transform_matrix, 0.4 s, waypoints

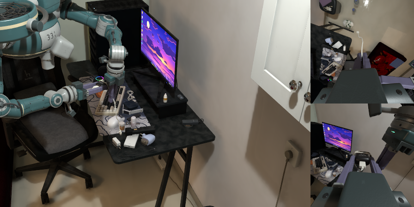R 293 76 1283, 37 92 -14, 93 -36 9, 41. L 350 69 1238, -16 5 -99, -31 -95 0, 3. Camera 1054 -1221 2156, -31 78 -54, 92 38 3
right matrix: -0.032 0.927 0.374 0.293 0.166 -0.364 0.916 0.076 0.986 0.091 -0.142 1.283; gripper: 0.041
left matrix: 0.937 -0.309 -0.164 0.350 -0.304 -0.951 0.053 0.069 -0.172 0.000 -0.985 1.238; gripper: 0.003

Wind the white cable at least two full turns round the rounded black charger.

right matrix: -0.028 0.927 0.375 0.292 0.163 -0.366 0.916 0.076 0.986 0.087 -0.140 1.284; gripper: 0.032
left matrix: 0.938 -0.309 -0.159 0.350 -0.304 -0.951 0.050 0.069 -0.167 0.001 -0.986 1.237; gripper: 0.030
